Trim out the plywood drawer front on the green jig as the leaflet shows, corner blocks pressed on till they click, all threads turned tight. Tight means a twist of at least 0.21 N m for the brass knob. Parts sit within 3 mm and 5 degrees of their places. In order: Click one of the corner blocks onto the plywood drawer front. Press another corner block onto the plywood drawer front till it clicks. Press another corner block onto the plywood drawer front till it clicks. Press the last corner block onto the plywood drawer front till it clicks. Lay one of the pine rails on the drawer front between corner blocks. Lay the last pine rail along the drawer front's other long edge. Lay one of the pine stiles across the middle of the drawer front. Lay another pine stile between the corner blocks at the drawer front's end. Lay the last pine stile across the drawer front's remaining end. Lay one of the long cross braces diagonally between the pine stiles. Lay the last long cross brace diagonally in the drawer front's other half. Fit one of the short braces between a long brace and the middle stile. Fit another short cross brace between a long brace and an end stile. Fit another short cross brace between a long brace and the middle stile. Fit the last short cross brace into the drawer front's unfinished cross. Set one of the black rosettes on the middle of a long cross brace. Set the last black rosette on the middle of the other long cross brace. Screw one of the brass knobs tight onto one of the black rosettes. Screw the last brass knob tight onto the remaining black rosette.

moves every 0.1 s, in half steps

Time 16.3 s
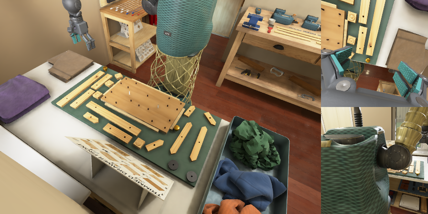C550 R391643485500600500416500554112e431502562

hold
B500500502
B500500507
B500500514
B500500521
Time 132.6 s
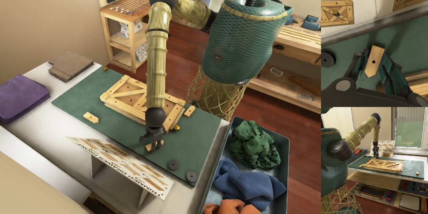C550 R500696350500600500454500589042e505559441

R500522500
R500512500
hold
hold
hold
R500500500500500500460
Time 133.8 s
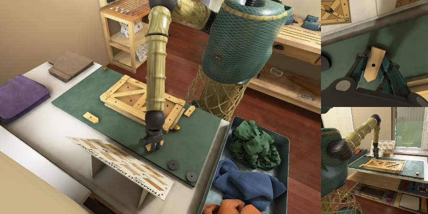C550 R500699350500600500454500589033e505561440

R502462501e497478515
R495438511500496500500e496460527
R489424526500490500500e489446544
R479432551499480502500e477444560
R466458579499472502500e463452574
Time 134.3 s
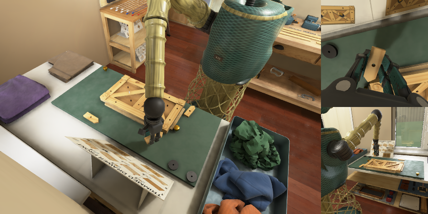C550 R498684356499600499446500584033e502550449

R460484594500466500500e452466579
R457494599502462501500e451472580
R457498599500462503500e451478583
R458498598499464502500e452482586
R459500601499462502500e452486589
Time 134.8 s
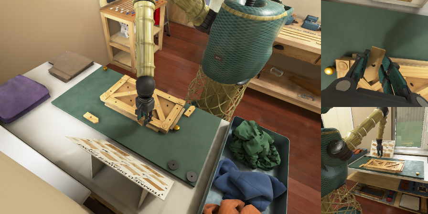C550 R487682383498600497421500562033e489542472

R456500601499462502500e454488593
R457500599499464502500e458494595
R458498598499464502500e460498599
R458498598499462502500e459502603
R458498598500462500500e462506606
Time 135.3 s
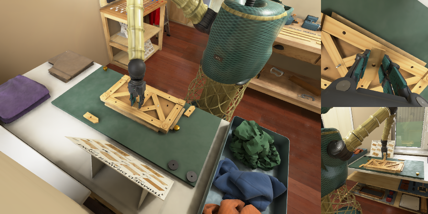C550 R475682410498600494404500530033e477540500

R459500601500464500500e466510611
R460500599499464502500e468516615
R458498598499464502500e473520618
R457500599500462500500e478526622
R460502594500464500500e483530618
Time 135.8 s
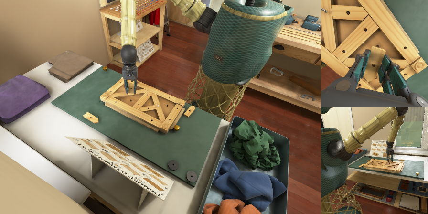C550 R464682438500600492400500494033e469545533

R465506585500468500500e488532604
R473514566500476500500e491530579
R481522545500484500500
R489520522502490501500
R495510507
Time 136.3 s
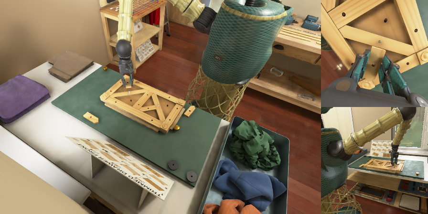C550 R457686454502600491404500474033e466552551

hold
hold
hold
R500512500
R503524500
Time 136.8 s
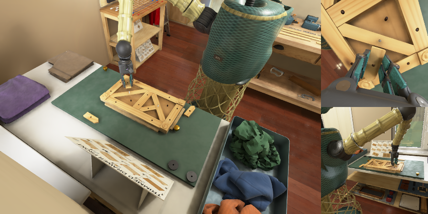C550 R457688454502600492404500473033e466553550

R503526500
R502518501
R500508503
R499504504
R499506502508498503500
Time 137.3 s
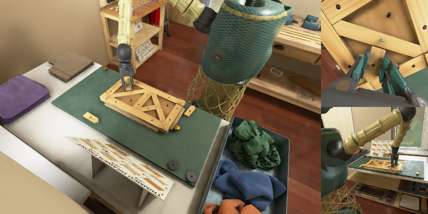C550 R457692455502600492404500474033e465554548

R501512498517498504500
R501512496514498505500
R501512496e497502476
R501508498e496508492
R500506500e496506495
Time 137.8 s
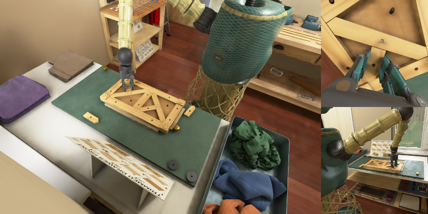C550 R457695454499600500404499473033e465553539

R501504498e499502494
Re500502497
R502500501500500500500
hold
R500502500500500500510
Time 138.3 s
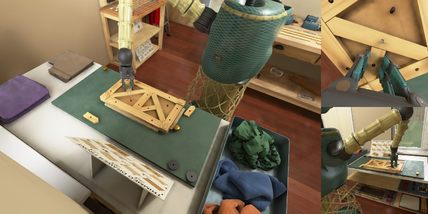C550 R457695454500600500404500473033e465553539

R501500498500500500509
hold
hold
R500496500
R500476500
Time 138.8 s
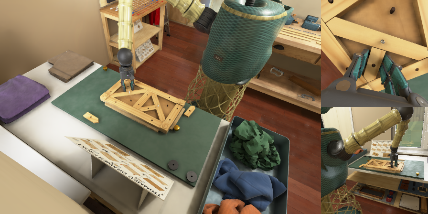C550 R457695454500600500404500473042e465553539

R496454495
R481442475500492500500e508488510
R466446451500482500500e499502494
R448468432500476500500e490516466
R436488421500472500500e483528444
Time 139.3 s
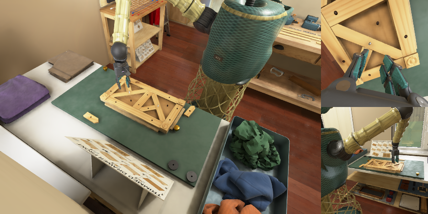C550 R450683445500600500407500462042e465551538

R432498416500470500500e482536436
R437500416500470500500e483538434
R437500416499470502500e484540432
R434500417499472502500e487542432
R434500417499472502500e490544431
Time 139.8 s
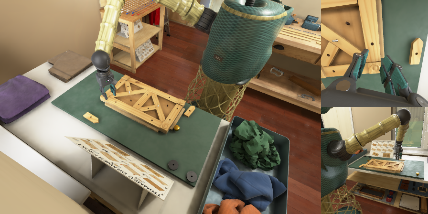C550 R431683422500600501422501438042e461562520

R433500414499470502500e492546428
R433500414498470503500e494548425
R434504417498470503500
R441514427499474502500
R452524437499478502500
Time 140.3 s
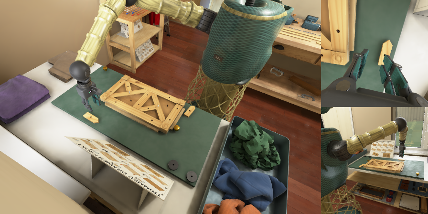C550 R413684401501600501441501419042e460576499

R467534457498484503500
R483534478
R495520494499498502500
R500506500
hold
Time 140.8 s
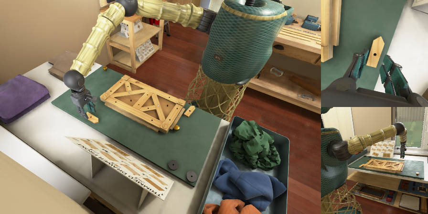C550 R408690395500600500447500415042e460584491

hold
R501518498
R503538500e495526497
R503542500
R500534500
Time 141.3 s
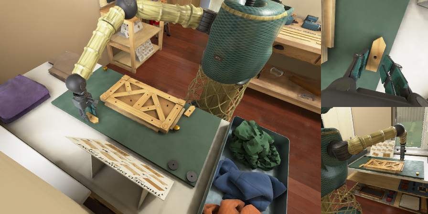C550 R408695395500600500447500415042e459587490

R500520500
R500510500
hold
hold
hold
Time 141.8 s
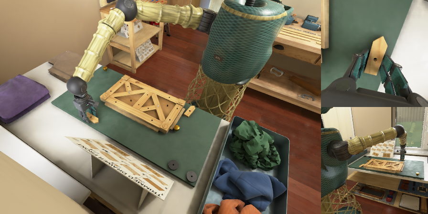C550 R408700395500600500447500415042e459589490

R503500500499500502460
R503500500499500502460
R500500500500500500463
hold
R501486498
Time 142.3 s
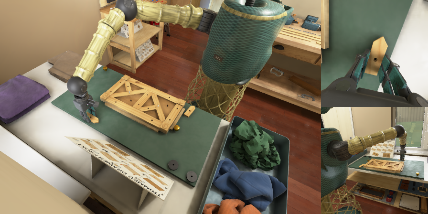C550 R408700395499600500447500415033e459589490

R503464500
R511438505500504500500
R524422514502510501500
R546430528502516501500e506430543
R572454543503526502500e506430553
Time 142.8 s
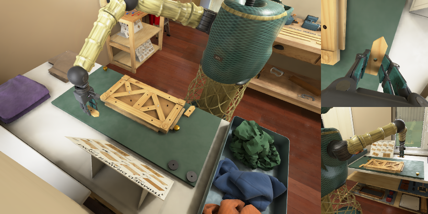C550 R414685398498600500442499419033e461576496

R587478554503534502500e510430551
R592492557504536501500e513436541
R596498558504538501500e516440536
R596500558504538501500e519444528
R595500557506536499500e522446521
